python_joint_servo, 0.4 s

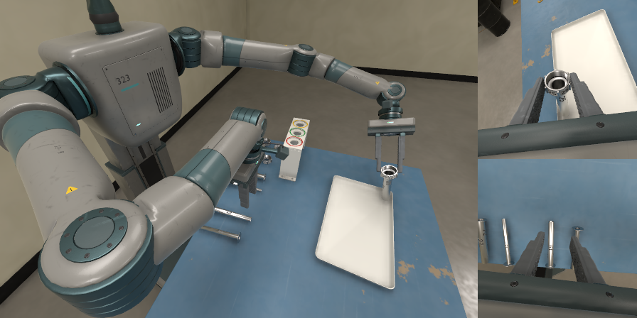R joints 87 18 -95 117 -95 86 -88, 470 -2 168, 0 0 -100, 14 -99 0, 47. L joints 77 43 -88 48 -42 62 -105, 809 339 165, 30 -70 -64, -94 -12 -31, 46. Torso joints 814. Base. Camera 681 -342 690, -42 60 -68, 84 54 -4
right.servo_j([1.515, 0.312, -1.654, 2.041, -1.667, 1.507, -1.543])
right.gripper.move(0.047)
left.servo_j([1.340, 0.758, -1.531, 0.830, -0.731, 1.075, -1.830])
left.gripper.move(0.046)
torso.move(0.814)
base.move(0.000, 0.000, 0.000)

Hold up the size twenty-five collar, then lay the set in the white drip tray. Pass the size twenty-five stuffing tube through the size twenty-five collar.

left.servo_j([1.420, 0.637, -1.609, 0.700, -0.867, 1.284, -2.017])
left.gripper.move(0.036)
